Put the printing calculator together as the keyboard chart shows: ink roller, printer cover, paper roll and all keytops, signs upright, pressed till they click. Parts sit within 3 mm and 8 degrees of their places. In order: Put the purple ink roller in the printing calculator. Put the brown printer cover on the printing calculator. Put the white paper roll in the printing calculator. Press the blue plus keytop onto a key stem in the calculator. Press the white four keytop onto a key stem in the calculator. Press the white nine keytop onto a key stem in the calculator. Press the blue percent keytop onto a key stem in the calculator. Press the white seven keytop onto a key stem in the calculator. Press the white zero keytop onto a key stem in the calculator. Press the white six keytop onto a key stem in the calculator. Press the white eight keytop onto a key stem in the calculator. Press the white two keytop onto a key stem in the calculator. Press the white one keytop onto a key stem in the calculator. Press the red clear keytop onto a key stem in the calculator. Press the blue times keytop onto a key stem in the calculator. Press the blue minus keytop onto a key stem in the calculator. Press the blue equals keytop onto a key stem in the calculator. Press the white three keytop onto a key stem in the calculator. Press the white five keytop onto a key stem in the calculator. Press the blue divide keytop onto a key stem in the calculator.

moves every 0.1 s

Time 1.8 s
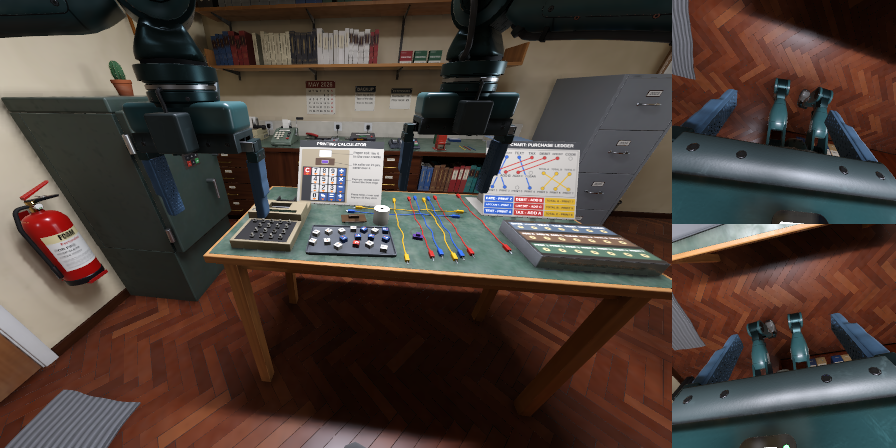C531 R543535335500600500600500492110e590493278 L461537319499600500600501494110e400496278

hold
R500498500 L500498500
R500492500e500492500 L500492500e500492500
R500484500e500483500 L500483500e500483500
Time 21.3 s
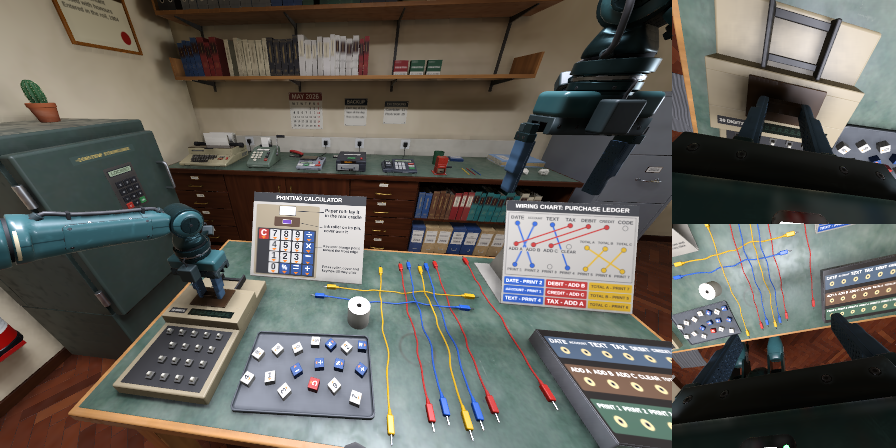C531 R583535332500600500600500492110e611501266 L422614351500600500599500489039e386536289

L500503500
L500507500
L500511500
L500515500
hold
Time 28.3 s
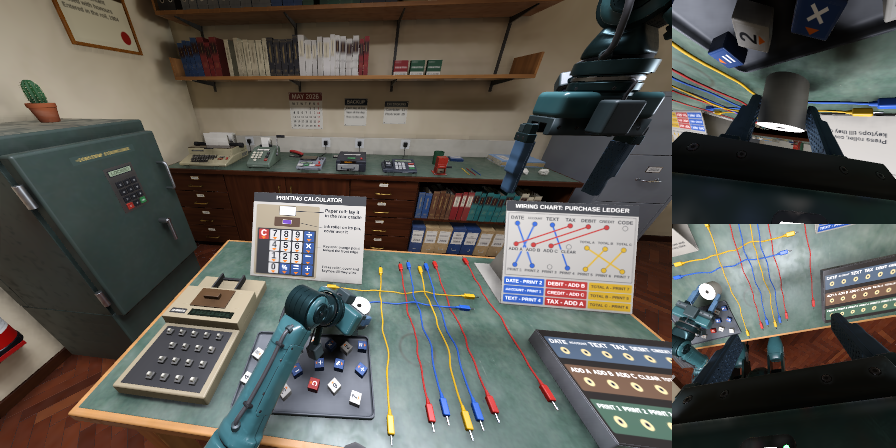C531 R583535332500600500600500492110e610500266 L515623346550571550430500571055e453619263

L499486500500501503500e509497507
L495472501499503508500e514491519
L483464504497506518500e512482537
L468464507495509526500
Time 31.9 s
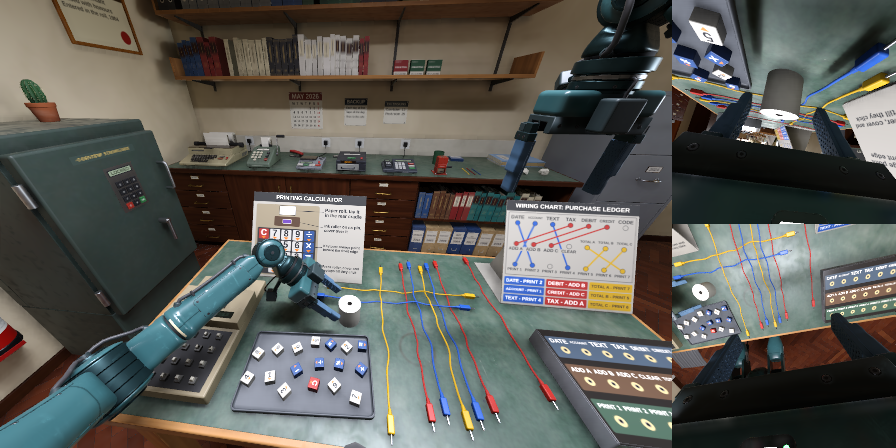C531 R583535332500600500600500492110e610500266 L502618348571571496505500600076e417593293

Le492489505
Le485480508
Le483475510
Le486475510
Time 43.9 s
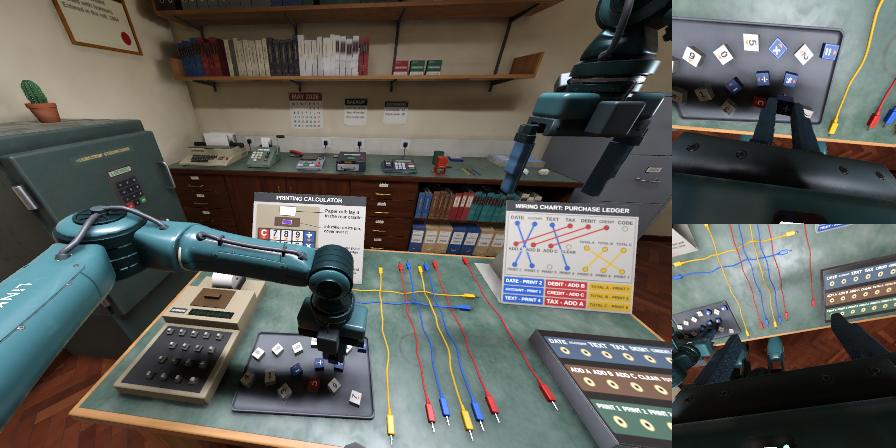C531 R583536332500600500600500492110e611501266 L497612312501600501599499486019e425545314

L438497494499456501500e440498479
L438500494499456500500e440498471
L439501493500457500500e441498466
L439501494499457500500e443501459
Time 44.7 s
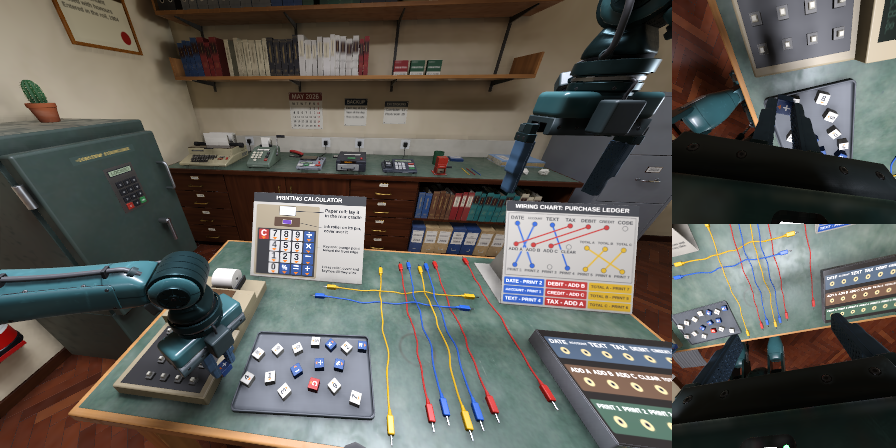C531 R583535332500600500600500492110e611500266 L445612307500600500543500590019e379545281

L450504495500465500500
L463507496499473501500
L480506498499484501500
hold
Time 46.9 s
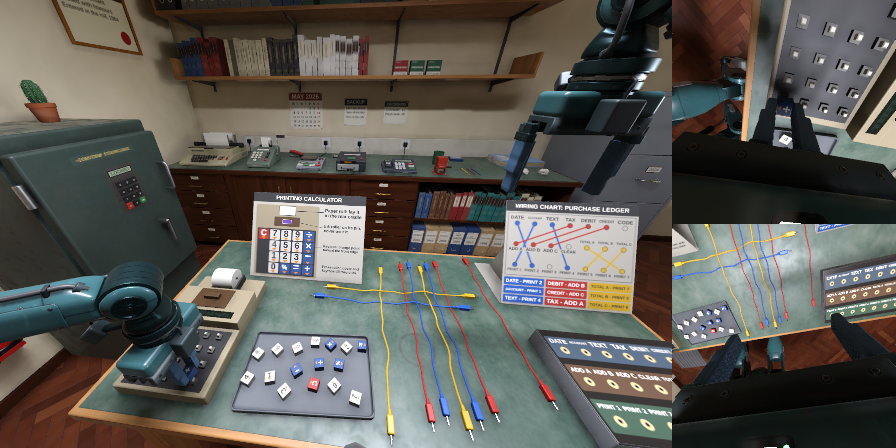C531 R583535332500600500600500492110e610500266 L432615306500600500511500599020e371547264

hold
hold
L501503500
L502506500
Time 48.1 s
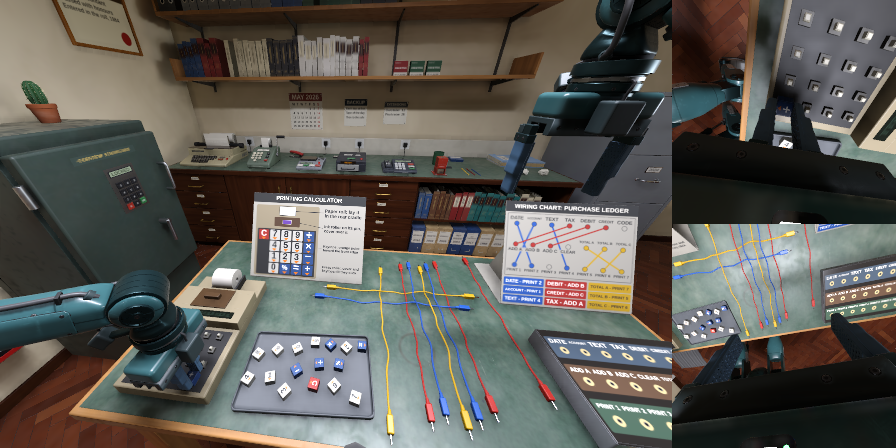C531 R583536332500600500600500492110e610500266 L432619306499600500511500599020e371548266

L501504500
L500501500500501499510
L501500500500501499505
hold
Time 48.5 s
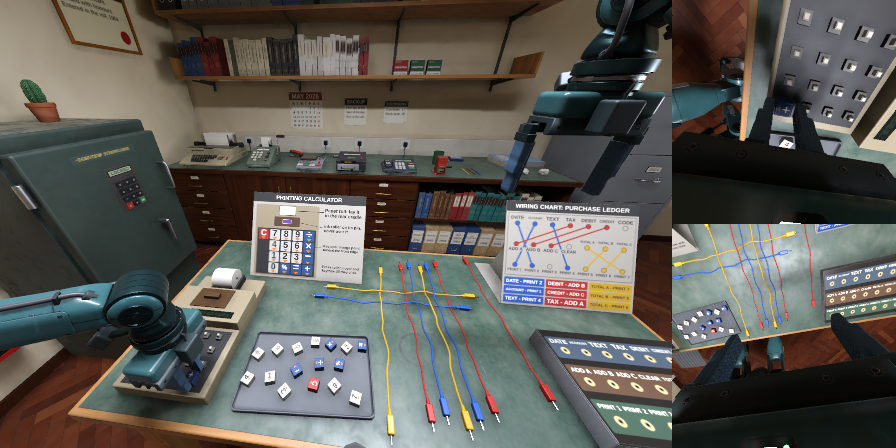C531 R583535332500600500600500492110e610500266 L433619306500600500511500599025e371548265

hold
L500499500
L499492500
L502486501500501500503
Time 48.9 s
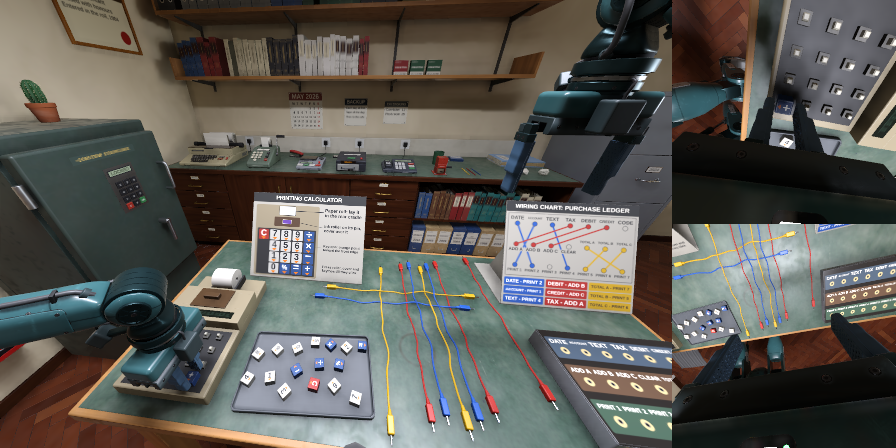C531 R583535332500600500600500492110e610500266 L433616306500600500512500599028e371547265

L517489503500505500500e506494518
L534496506500510500500
L548503509500515500500
L552509509500518500500
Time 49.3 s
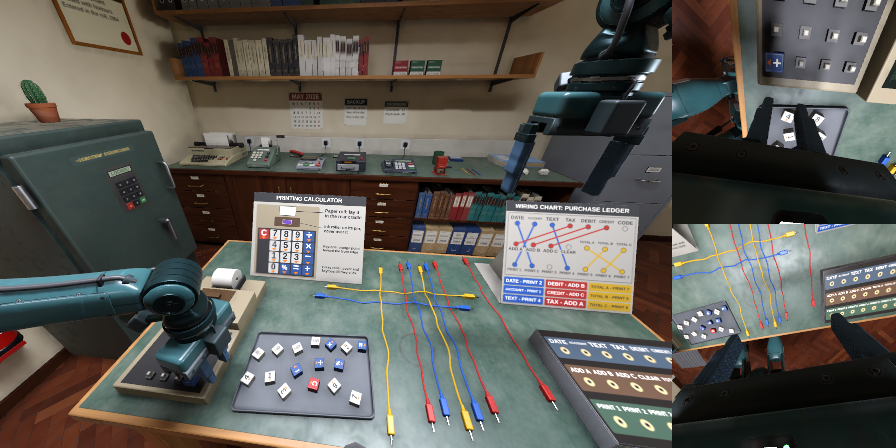C531 R583535332500600500600500492110e610500266 L447616308500600500528500596028e377546278

L538518506500516500500
L521524503500512500500
L507518501
hold
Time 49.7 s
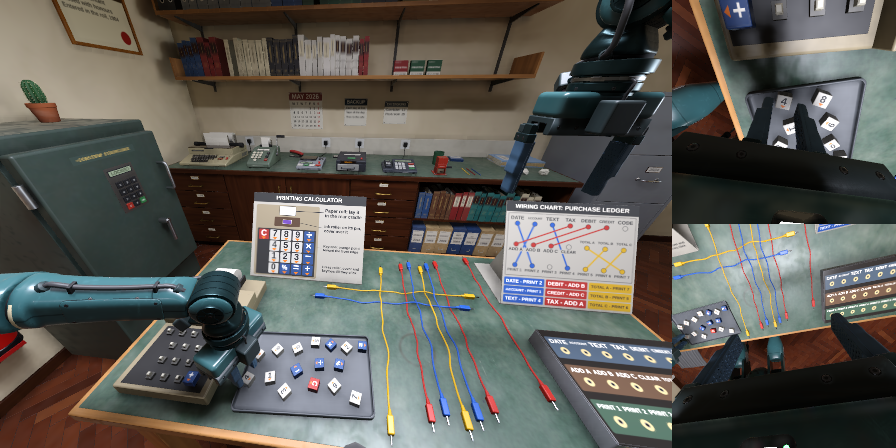C531 R583535332500600500600500492110e611500266 L456623310500600500541500591028e386550289

hold
L500500500500501500500
hold
hold
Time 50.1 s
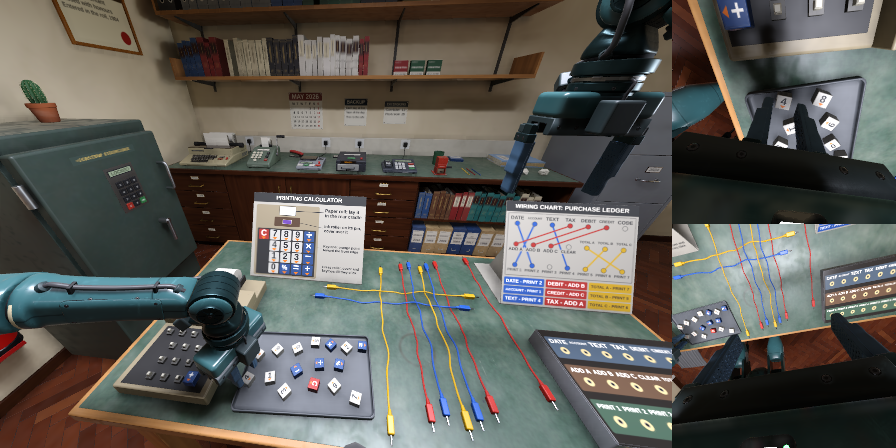C531 R583535332500600500600500492110e610500266 L456623310500600500542500591028e386550289

L500505500
L501510499
L501511499
L500509500e502501502
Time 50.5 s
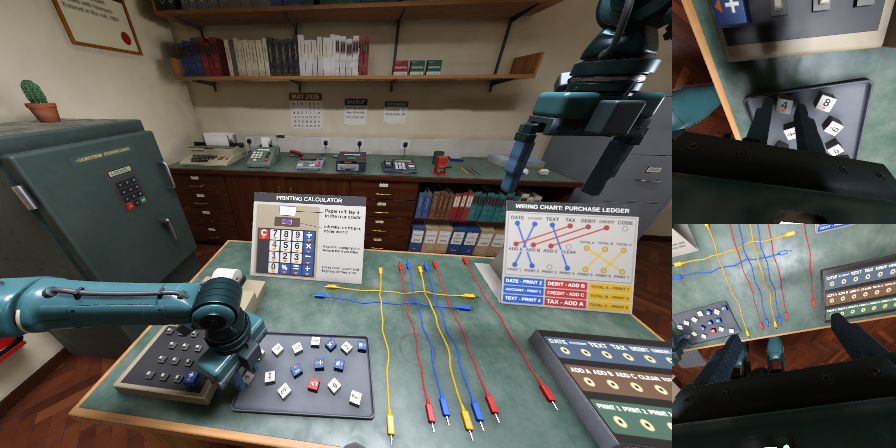C531 R583535332500600500600500492110e610500266 L456627309500600500542500591028e386552290

L500505501
L500502501501500500485
hold
L500500499
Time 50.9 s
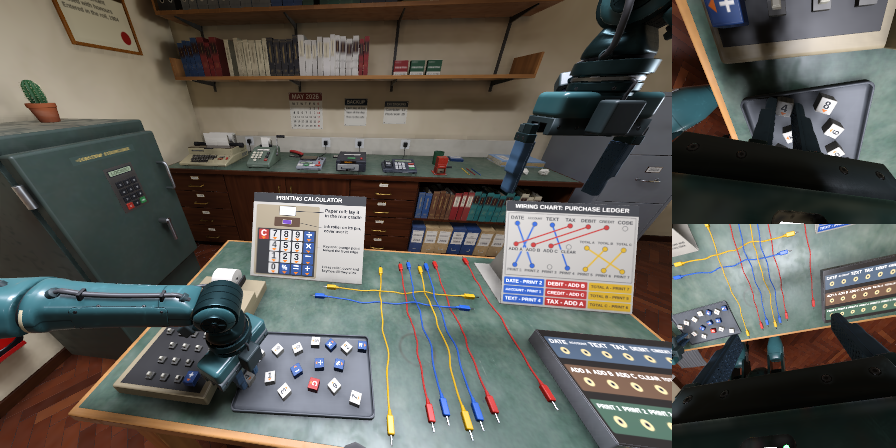C531 R583535332500600500600500492110e611500266 L456627310500600500542500591020e386552290

hold
L500497500
L499484500500506500493
L494470502500513500504
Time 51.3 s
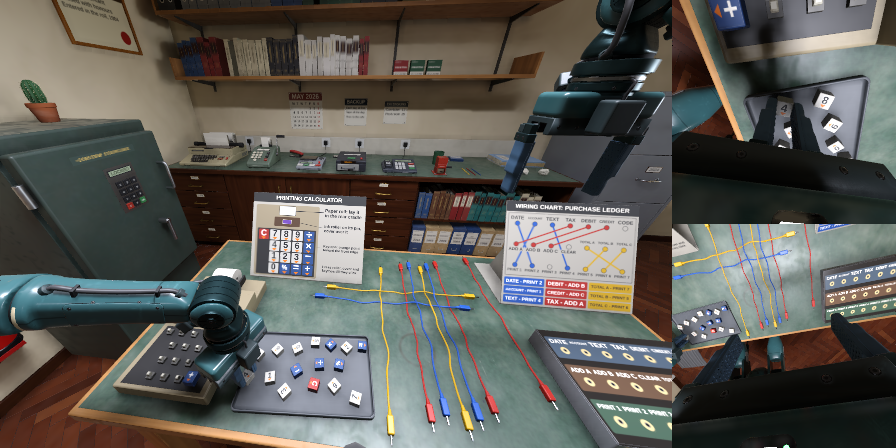C531 R583535332500600500600500492110e611500266 L456623310500600501547500588019e386551290

L477463507500526500500
L459466512499537500500
L447478516499543500500
L442491518500543500500
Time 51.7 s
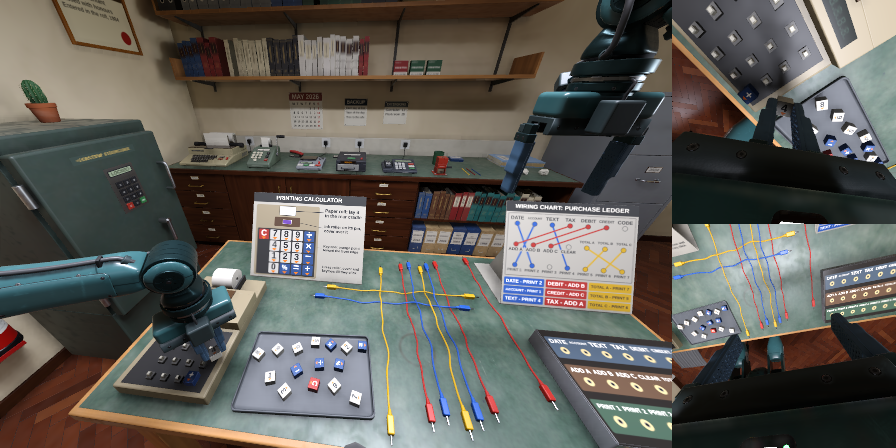C531 R583535332500600500600500492110e611500266 L438612315501600500585500553019e377545277

L440498519500543501500
L439500519501543501500
L448504516500538501500
L461507511500530501500
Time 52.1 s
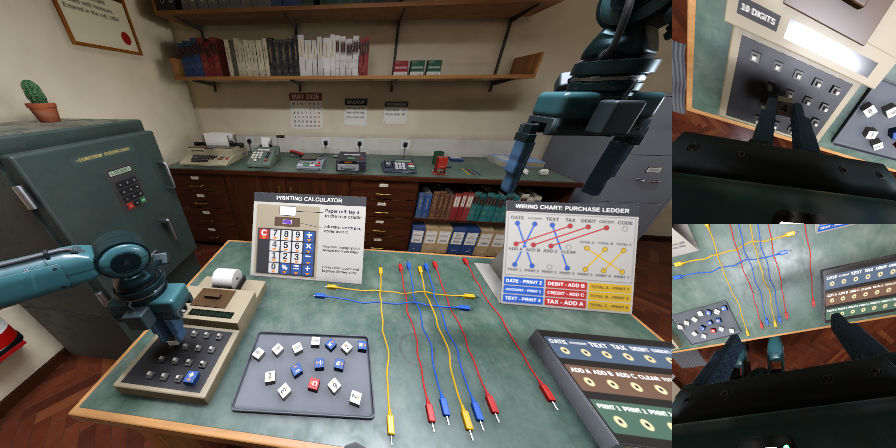C531 R583535332500600500600500492110e611500266 L415612322501600500600499500019e371546264

L478506506500518501500
L492503503
hold
hold
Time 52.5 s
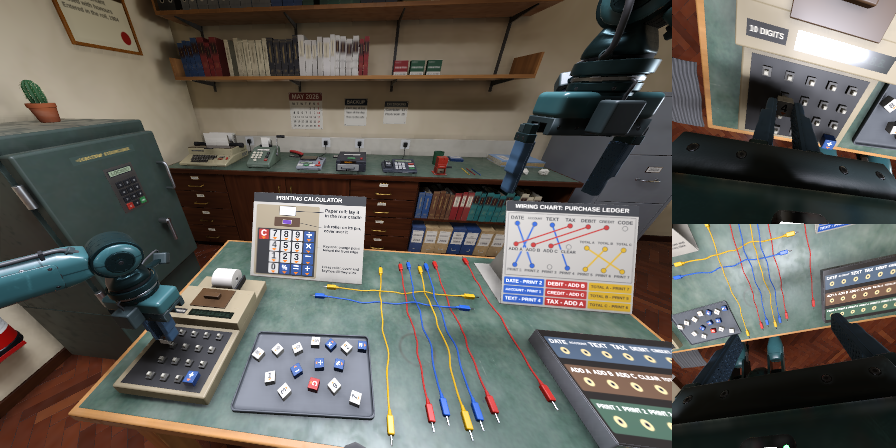C531 R583535332500600500600500492110e610500266 L411613323500600500599500489019e370546262

L500505500
L500509500
L500511500
L500510500
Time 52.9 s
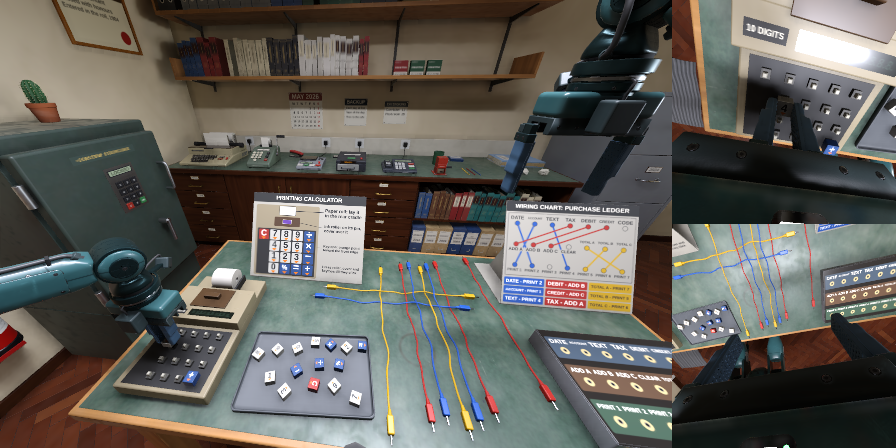C531 R583535332500600500600500492110e610500266 L412617323500600500599500489019e370547262

L500510500e500498502
L500511500
L500509500
hold
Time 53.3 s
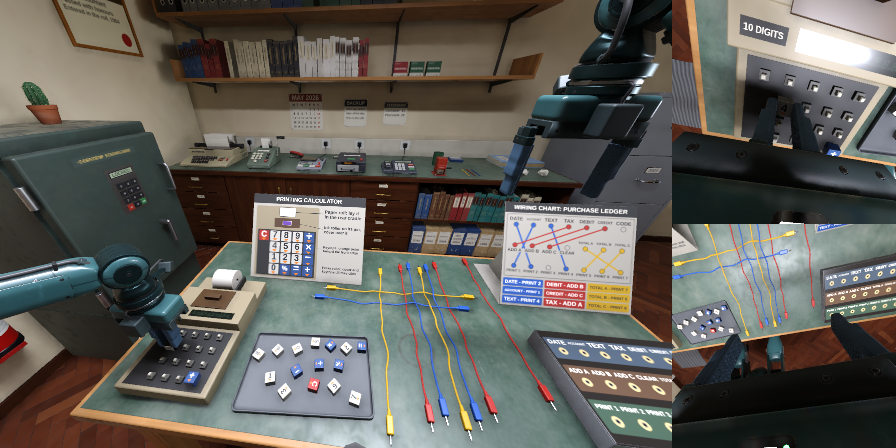C531 R583536332500600500600500492110e610501266 L411619324500600500599500489019e370547264

hold
hold
L500504500
L500501500500500500510
L500500500500501500505
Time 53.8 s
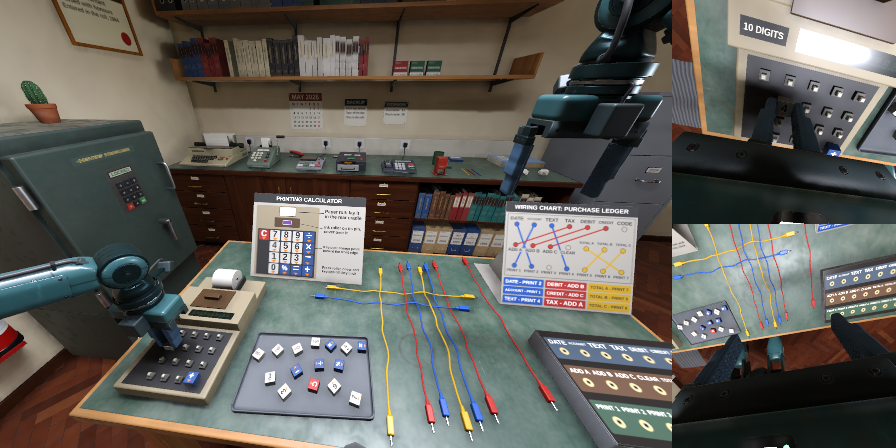C531 R583536332500600500600500492110e611501266 L412619323500600500599500489025e370547263

hold
hold
L500498500
L500492500
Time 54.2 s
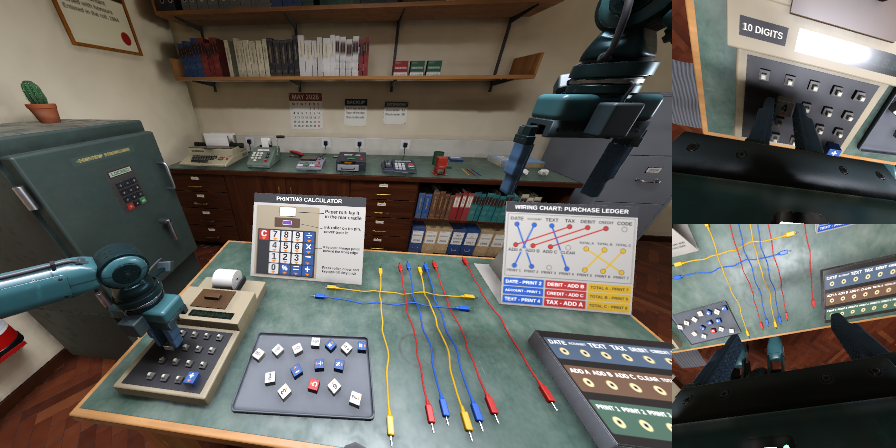C531 R583536332500600500600500492110e611501266 L411619323500600500599500489024e370547263

R500500500 L503486500500500500503
L519489500500505500500
L538496501500510500500
Re499500500 L555500502500515500500e515497537
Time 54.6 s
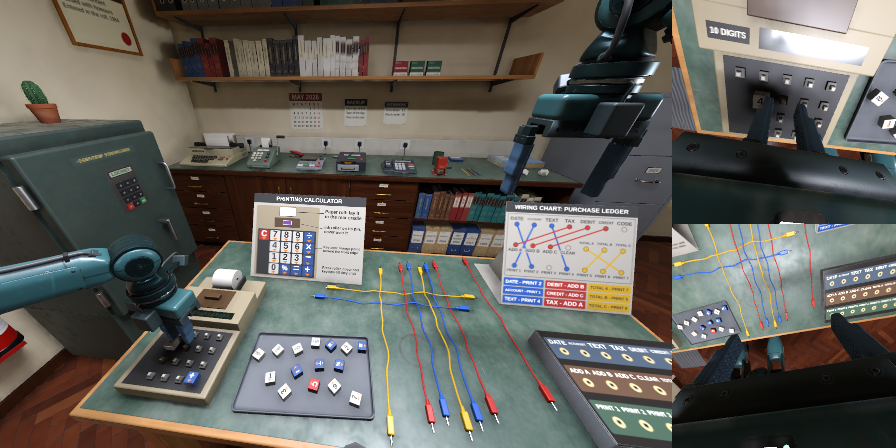C531 R583536332500600500600500492110e611501266 L422615324500600500598500479027e372546267

L565500501500518500500e523496546
L569500501500520500500e528496549
L570501501500520500500e535499551
L569504502500519500500e541501550
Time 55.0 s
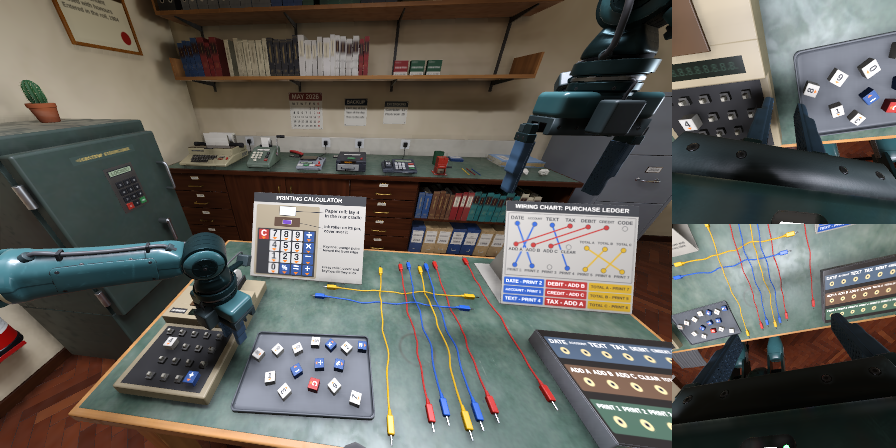C531 R583535332500600500600500492110e610500265 L451615324499600500588501453027e383545287

L564509501500518499500e544503544
L546518500500515499500
L526524500500511499500
L510517500500506499500
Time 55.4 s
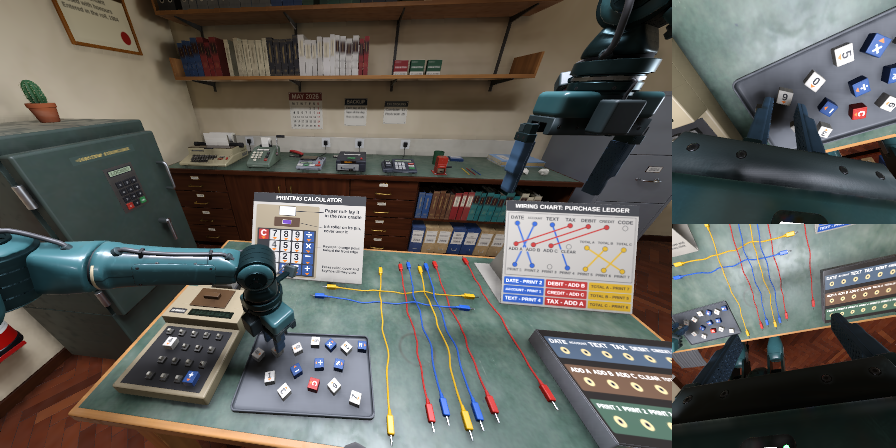C531 R583535332500600500600500492110e610500265 L468622324500600500577500436027e398547301

L502507500
hold
L500500500500500500500
L500501500
L499505500
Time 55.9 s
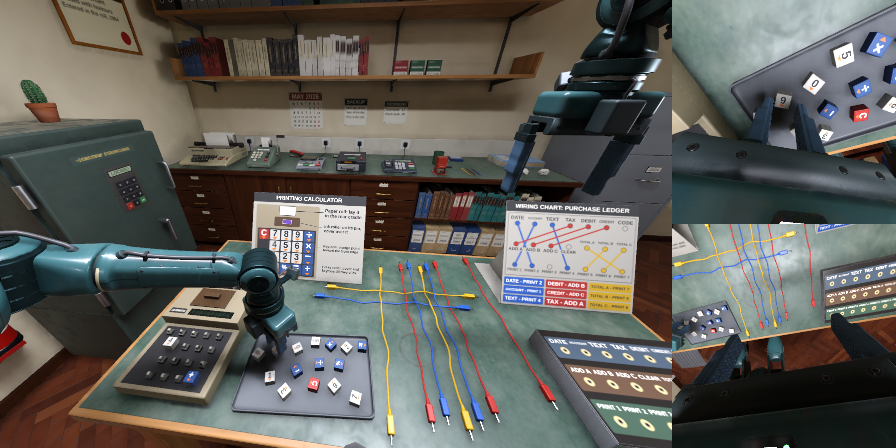C531 R583535332500600500600500492110e610500266 L468623324500600500576500436027e399548302

L499510500
L499512500500499500500
L500510501
hold
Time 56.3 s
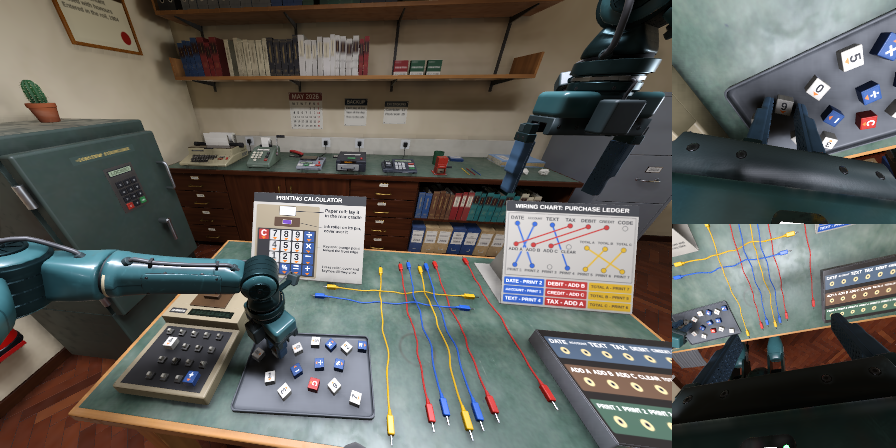C531 R583535332500600500600500492110e610500266 L468627324500600500577500436027e399550302

L500502500500500500486
hold
hold
hold
L500498500
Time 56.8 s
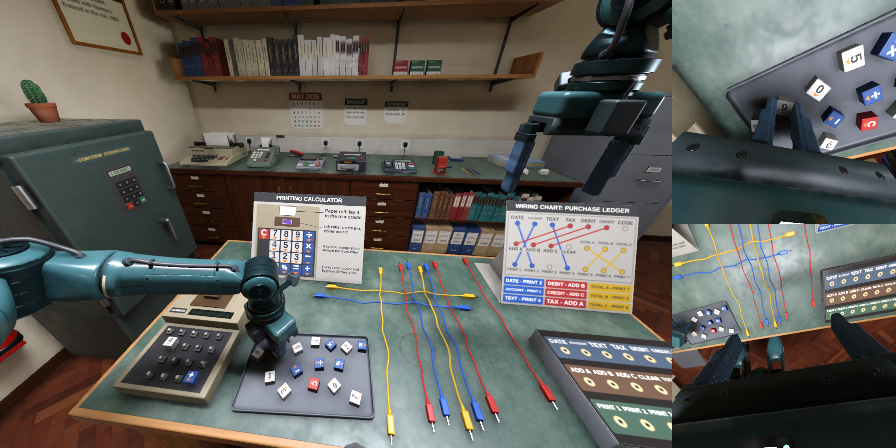C531 R583535332500600500600500492110e610500266 L468627324500600500577500436019e399551302

L499487500500498500493
L496474500500495500500
L482465502500488500504
L465465504500482500500e473481477
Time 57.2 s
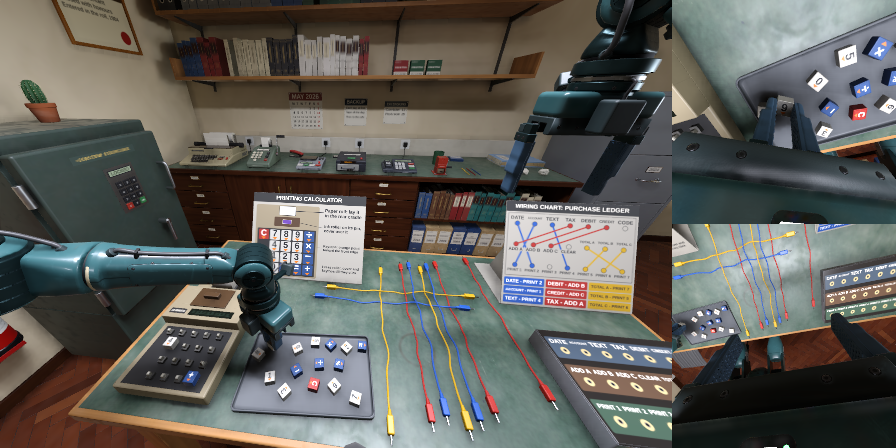C531 R583535332500600500600500492110e610500265 L464618324500600500582500443019e395547299

L450476506500479500500
L442488507500479500500
L439497507500479500500
L443500507500480500500
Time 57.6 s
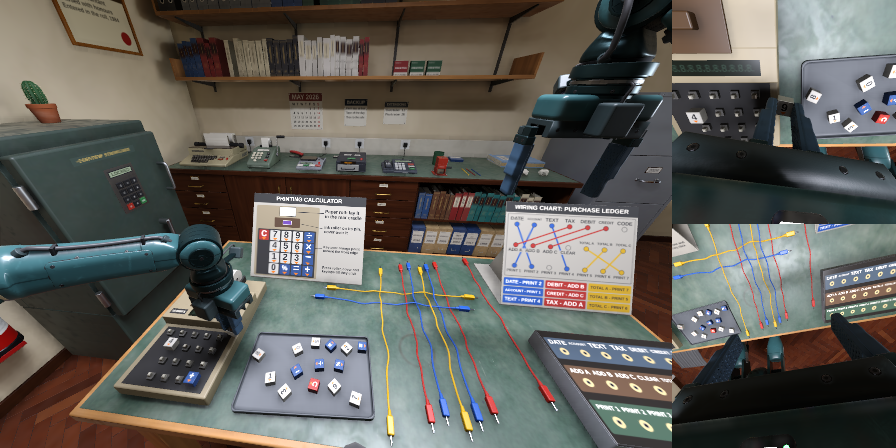C531 R583536332500600500600500492110e611500265 L442612327501600500595500470019e381544284

L454504505500483501500
L467506504500487501500
L483505502
L494503501500498500500
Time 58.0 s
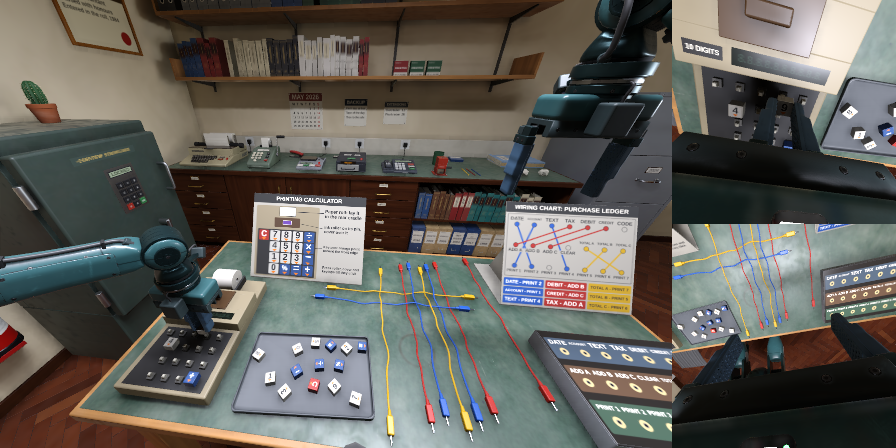C531 R583536332500600500600500492110e611500265 L427614329500600500599500489019e376546276

hold
hold
L500504500
L500509500
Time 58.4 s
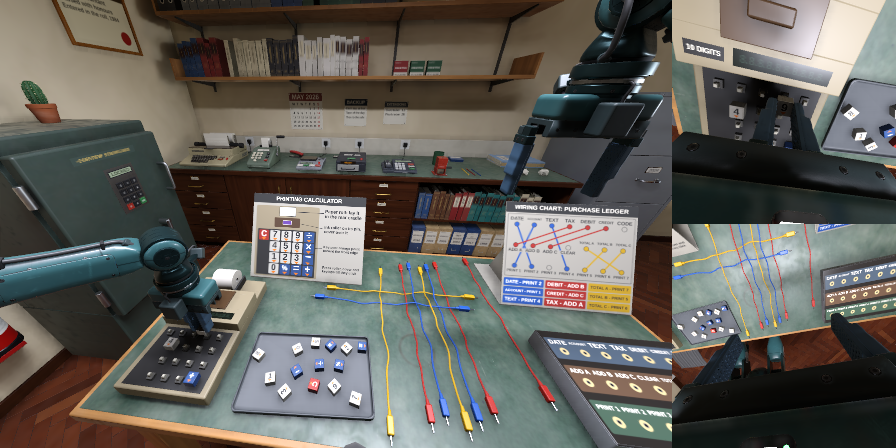C531 R583536332500600500600500492110e611500265 L427615329500600500599500489019e376546276

L500511501
L500509501
L500510500
L500512500
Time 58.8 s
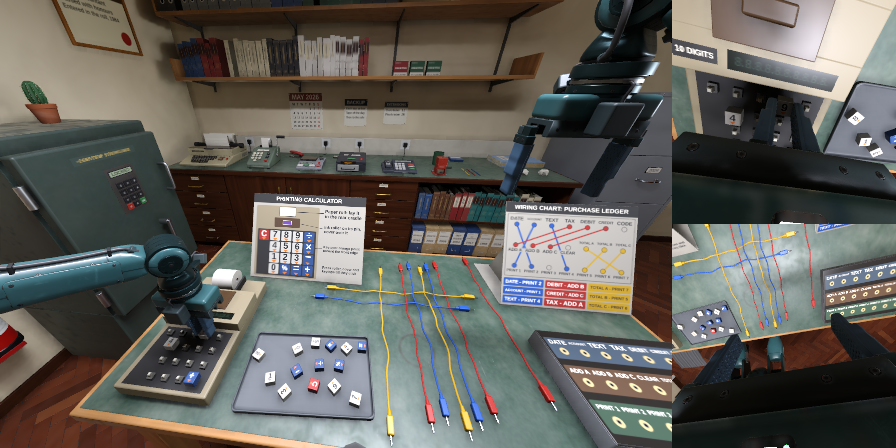C531 R583536332500600500600500492110e611500266 L427619329500600500599500489019e376547276

L500509500
hold
hold
L500505501
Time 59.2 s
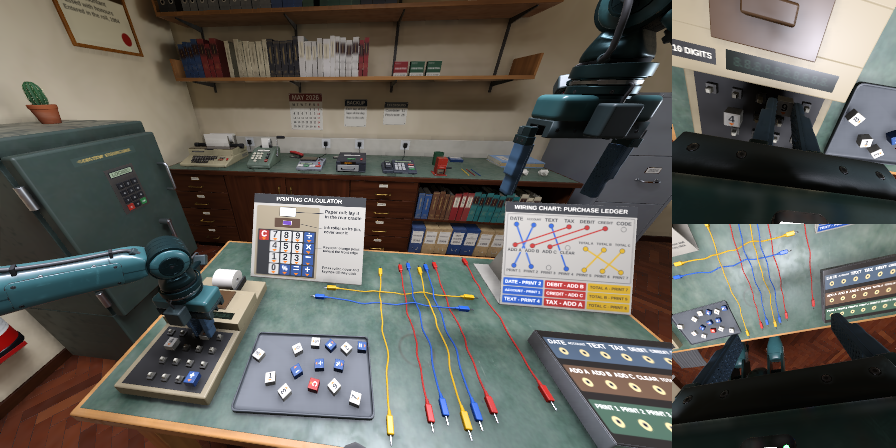C531 R583536332500600500600500492110e610500266 L427619329500600501599500489019e376547277

L500502501499500500510
L500501501499500500505
hold
hold
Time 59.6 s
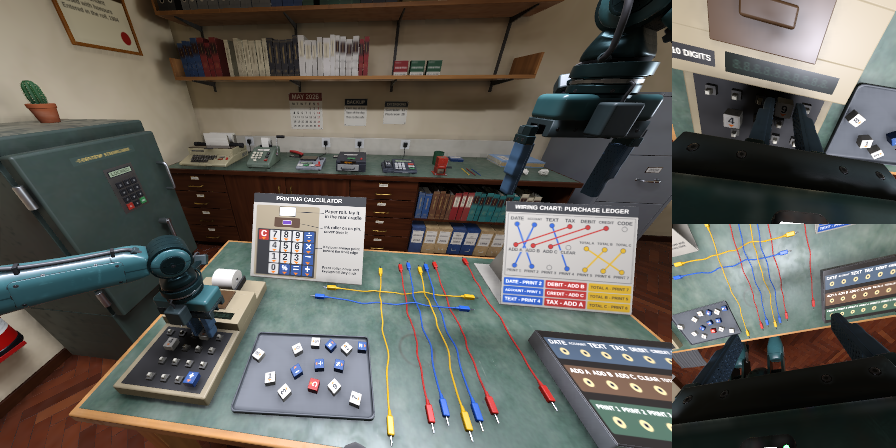C531 R583536332500600500600500492110e611500266 L427619329500600500599500489024e376547277

L500498500
L500492500
L503486499500500500503
Re499500500 L516489497e504493507
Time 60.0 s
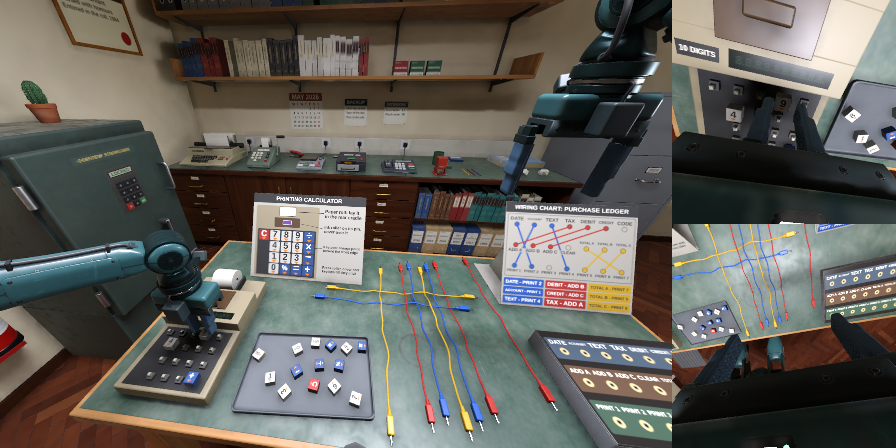C531 R583536332500600500600500492110e611500266 L428616329500600500599500489027e376547276

L532495495500501500500
L548500492500502500500
L558500490500503500500
L562500490500503500500e533499539
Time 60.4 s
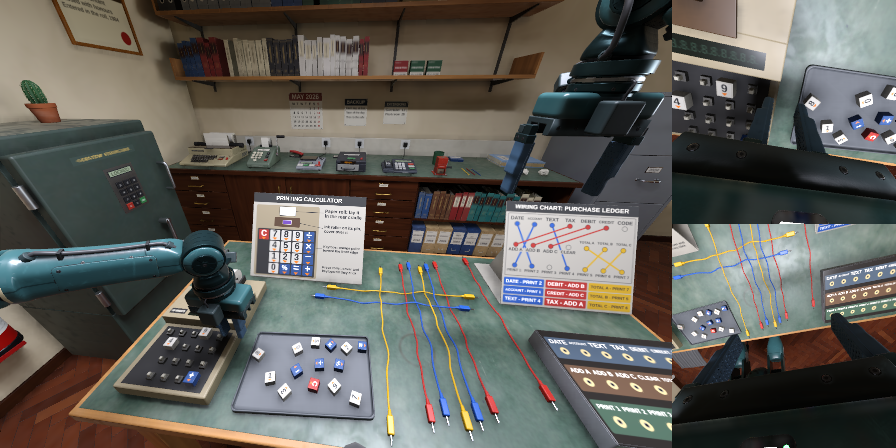C531 R583536332500600500600500492110e610500265 L449615325500600500599500486027e383545287

L562500490500503500500e537498539
L562500489e540499537
L563500489500502499500e545502535
L563500489500503499500e551503533
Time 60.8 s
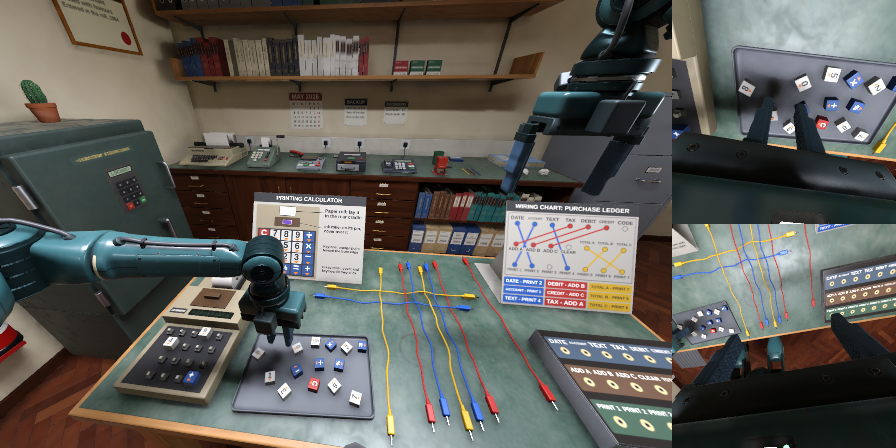C531 R583535332500600500600500492110e610500265 L475615321500600500598500482027e401545303

L562501489500503500500e553503529
L560504489500503500500e554505524
L555510491500503499500e552507518
L539517494e536513510
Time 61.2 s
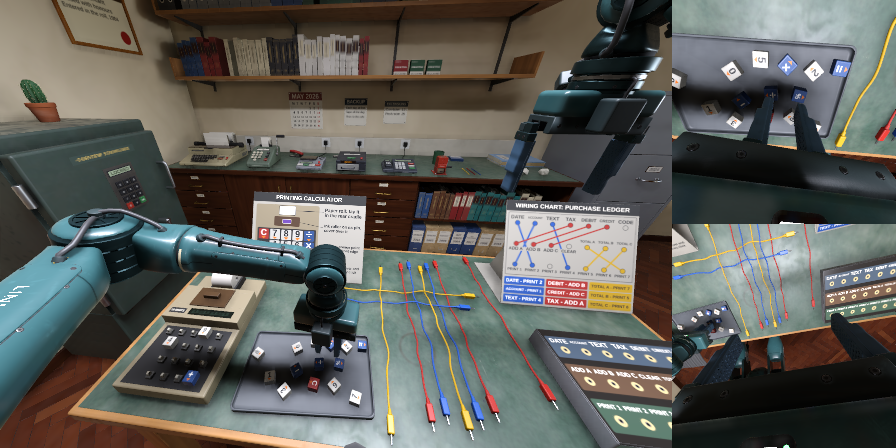C531 R583535332500600500600500492110e610500265 L499617317499600500598501478027e423546313

Re501500501 L521522496500501499500e521514505
L507516499
hold
L500500501
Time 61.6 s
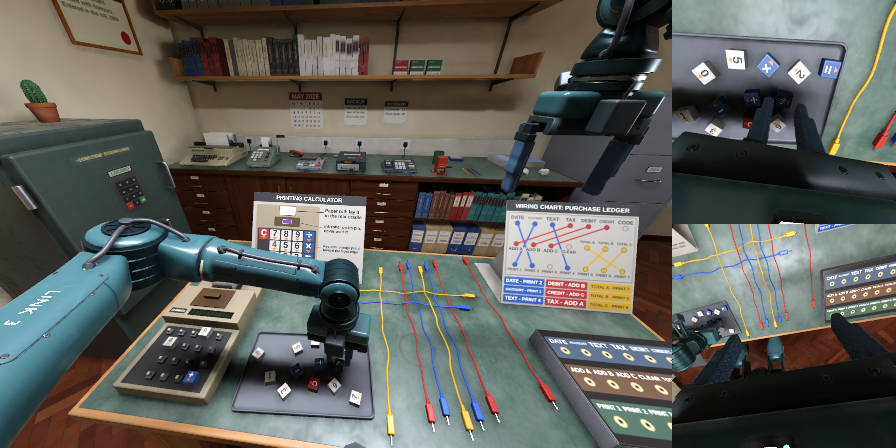C531 R583535332500600500600500492110e610500266 L502622316500600500598500478027e429550314

hold
L500501500
L500506500500501500500
L500511500
L500512500
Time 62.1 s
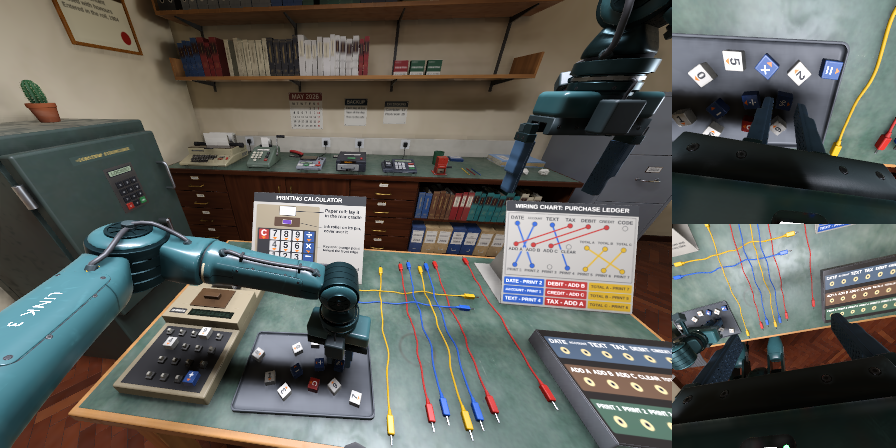C531 R583535332500600500600500492110e610500266 L502625316500600500597500477027e429552314

L500509500
L500505500
L500502500500500500486
hold
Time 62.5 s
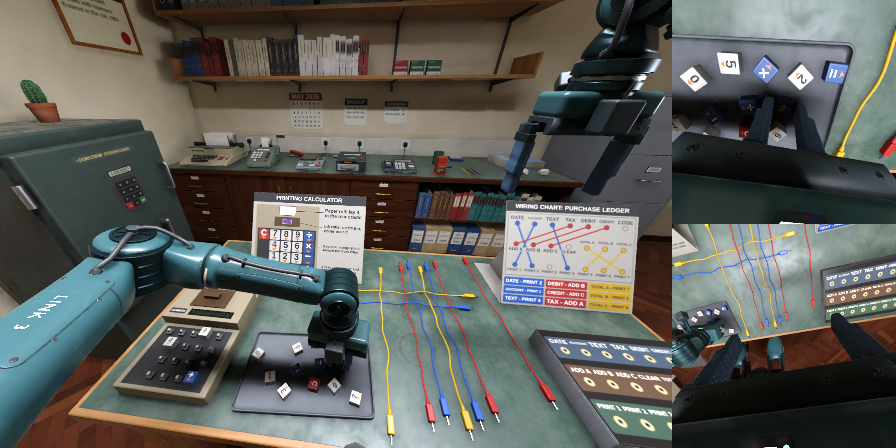C531 R583535332500600500600500492110e610500266 L502627316500600500597500477023e429553314

hold
hold
L500498500
L499486499500503500493
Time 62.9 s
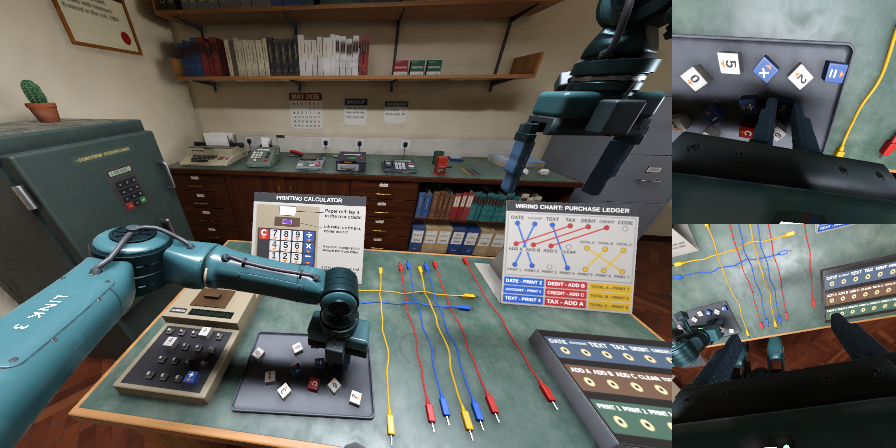C531 R583535332500600500600500492110e610500266 L502627316500600500597500477019e429553314

L495472499500508500500
L479464498500516500504
L461466496500524500500
L446478495500528500500e447482481
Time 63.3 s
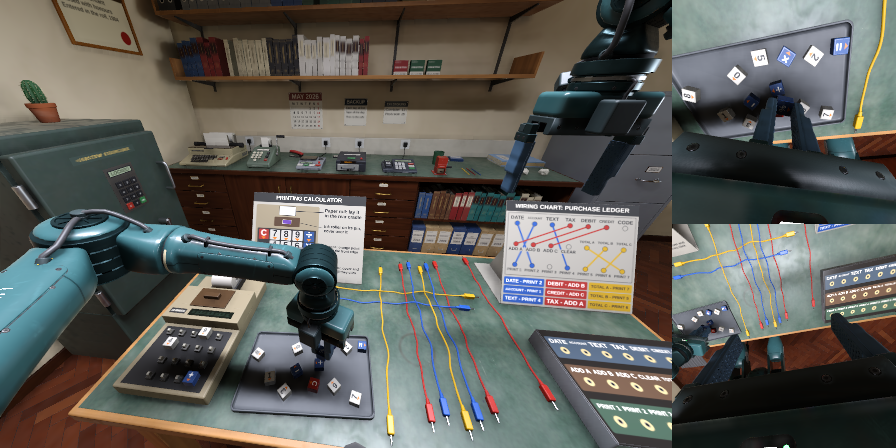C531 R583535332500600500600500492110e610500266 L491613315501600501588500452019e419546312

L438490494500530501500e443488474
L434497493500530501500e440493466
L433500493500530501500
L433501493500530501500
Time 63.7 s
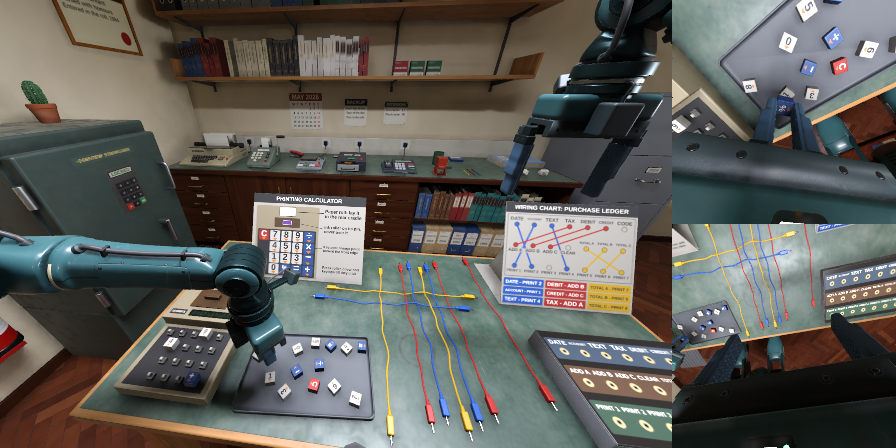C531 R583536332500600500600500492110e611501266 L464612312501600500559500420019e395543298

L434501493500530501500
L433500493500530501500
L433501493500530501500
L435501493500530501500
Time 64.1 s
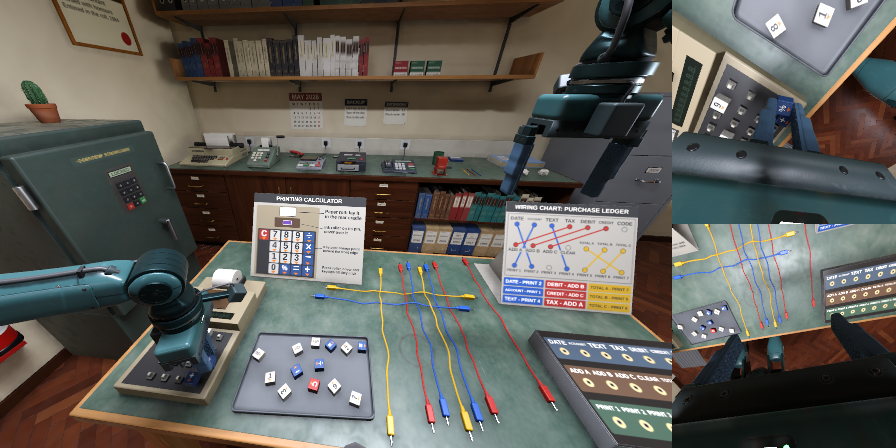C531 R583536332500600500600500492110e611501266 L437612309501600500520500402019e375544274

L439501494500528501500
L450504495500523501500
L464507496500517501500
L481506498500510501500
